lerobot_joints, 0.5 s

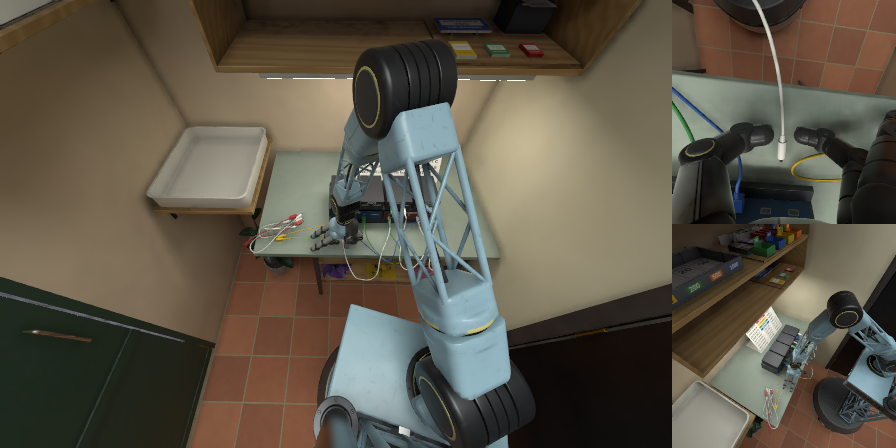R joints -37 46 1 120 -3 14 -68, 491 335 4, 0 0 -100, -33 94 0, 23, tips 0 -24 158, 30 125 157, 0 22 160, -30 125 156. Torso joints 600. Base. Camera 8 224 898, 53 16 -83, 28 -96 0
{"j1.pos": -36.6, "j2.pos": 45.9, "j3.pos": 1.4, "j4.pos": 119.7, "j5.pos": -3.2, "j6.pos": 14.4, "j7.pos": -68.4, "grip.pos": 15, "thumb_x.pos": 0.0, "thumb_y.pos": -24.3, "thumb_z.pos": 157.7, "index_x.pos": 30.3, "index_y.pos": 125.2, "index_z.pos": 156.6, "middle_x.pos": 0.0, "middle_y.pos": 22.4, "middle_z.pos": 159.9, "ring_x.pos": -30.3, "ring_y.pos": 125.1, "ring_z.pos": 156.4, "t1.pos": 599.9, "forward.pos": 0.0, "left.pos": 0.0, "turn_left.pos": 0.0}

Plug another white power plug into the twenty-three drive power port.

{"j1.pos": -36.6, "j2.pos": 42.9, "j3.pos": 1.1, "j4.pos": 117.8, "j5.pos": -3.7, "j6.pos": 19.6, "j7.pos": -68.2, "grip.pos": 15, "thumb_x.pos": 0.0, "thumb_y.pos": -24.8, "thumb_z.pos": 158.1, "index_x.pos": 30.3, "index_y.pos": 125.1, "index_z.pos": 156.7, "middle_x.pos": 0.0, "middle_y.pos": 22.7, "middle_z.pos": 159.8, "ring_x.pos": -30.3, "ring_y.pos": 125.0, "ring_z.pos": 156.1, "t1.pos": 599.8, "forward.pos": -0.1, "left.pos": 0.0, "turn_left.pos": 0.0}
